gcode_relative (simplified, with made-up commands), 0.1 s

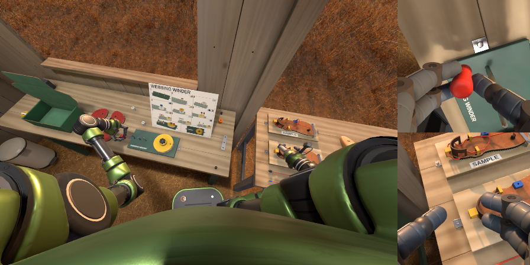R 320 -479 992, 65 -41 -65, -53 -85 0, 34, tips 0 -26 145, 12 25 146, -12 25 146. L 495 436 894, 0 1 -100, 77 -64 0, 8, tips 0 14 144, 12 -11 146, -12 -11 146. Base. Head -4 62. Camera 97 -3 1636, 47 -3 -88, -7 -100 0

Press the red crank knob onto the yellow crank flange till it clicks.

T2 G91 G1 X-4.0 Y-21.3 Z6.2 A0.1 B0.0 C1.4 S0.0
T2 M100 (thumb) 0.0 -1.0 -0.5
